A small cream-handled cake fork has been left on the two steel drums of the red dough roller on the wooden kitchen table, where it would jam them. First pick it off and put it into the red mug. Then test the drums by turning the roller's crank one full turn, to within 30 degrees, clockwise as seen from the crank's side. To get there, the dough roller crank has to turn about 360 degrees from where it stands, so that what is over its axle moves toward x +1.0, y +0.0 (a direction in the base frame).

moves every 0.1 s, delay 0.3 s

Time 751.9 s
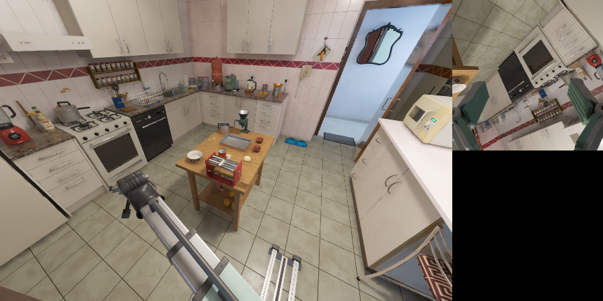C535 R397631363444568547417457464096e447598320

hold
B503500500
B512500500
B525500500
B538500500
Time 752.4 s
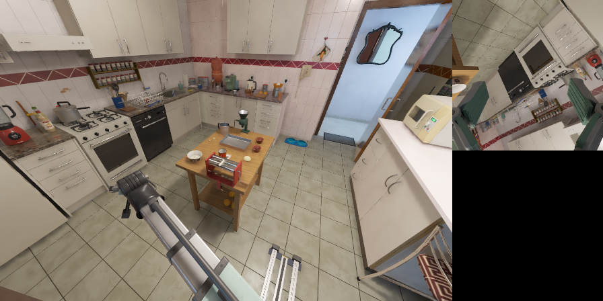C535 R397631363444568547417457464096e448598321

B549500500
B557500501
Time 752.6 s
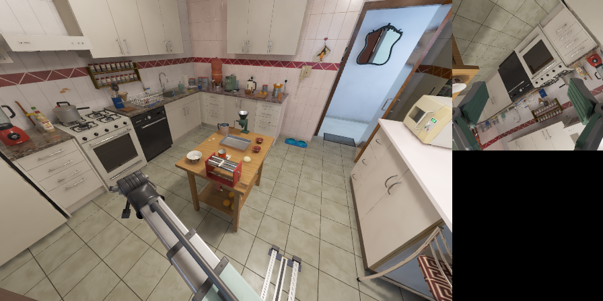C535 R397631363444568548417457464096e448598321

B563500501
B566500500
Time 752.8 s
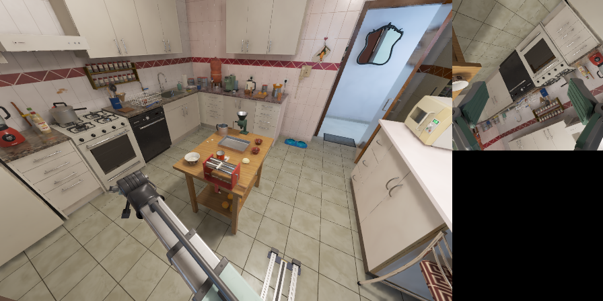C535 R397631363444568548417457464096e448598321

B567500500
B565500500
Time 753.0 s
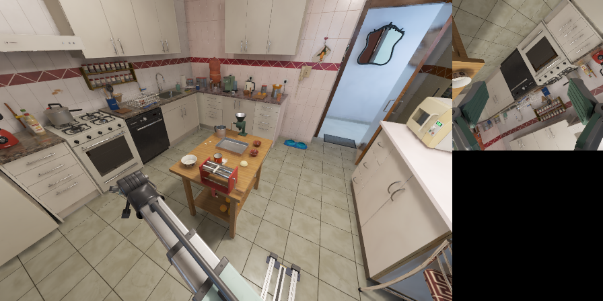C535 R397631363444568547417457464096e446598317

B560500501
B553500501
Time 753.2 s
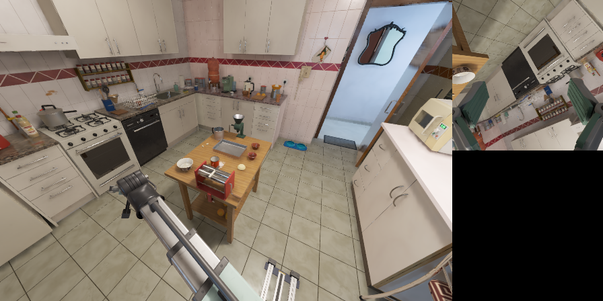C535 R397631363444568547417457464096e447598320

B544500500
B534500500
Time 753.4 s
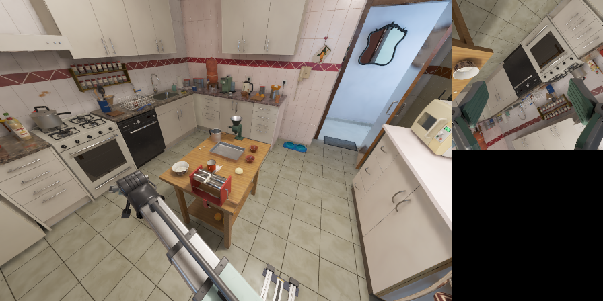C535 R397631363444568547417457464096e446598318

B522500500
hold
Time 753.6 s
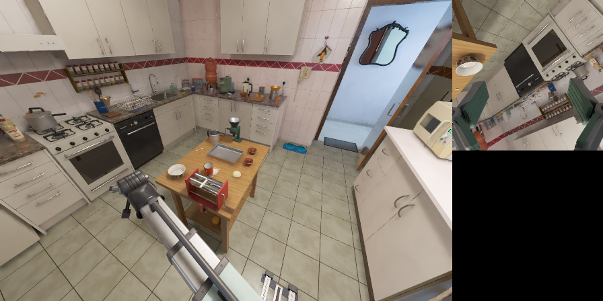C535 R397631363444568547417457464096e446598318

hold
hold
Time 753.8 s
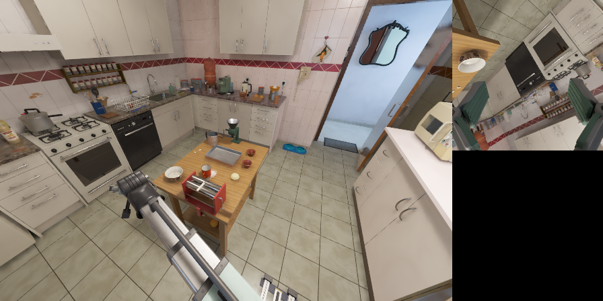C535 R397631363444568547417457464096e447598320

hold
hold
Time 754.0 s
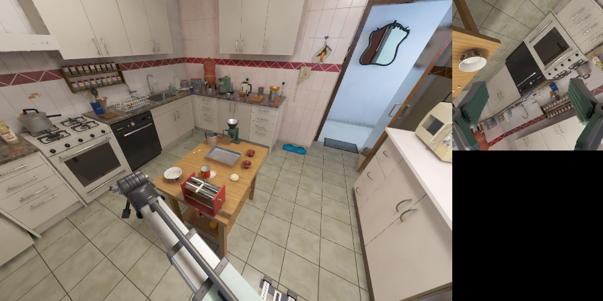C535 R397631363444568547417457464096e448598321

hold
hold
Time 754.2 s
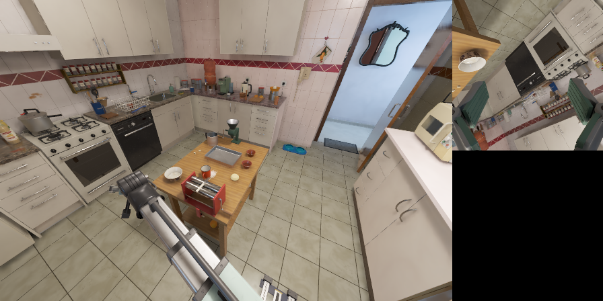C535 R397631363444568547417457464096e447598320

R507505505
R515511510499502499500
R527518518497506496500
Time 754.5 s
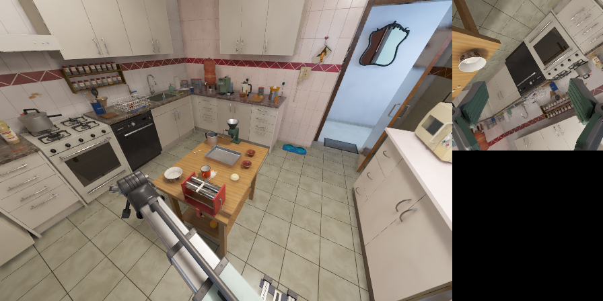C535 R397631363444568547417457464096e447598320

R536522523494510493500
R543525526492515490500
